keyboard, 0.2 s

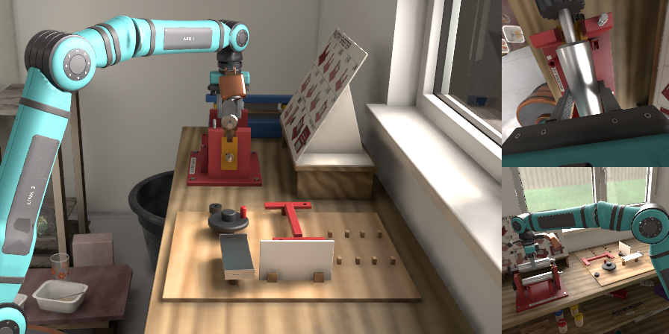R -50 507 1785, 0 100 0, 100 0 4, 45. Base. Camera 1459, 1 35 94, 100 -2 0

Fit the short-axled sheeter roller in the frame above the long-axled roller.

> f14 x10
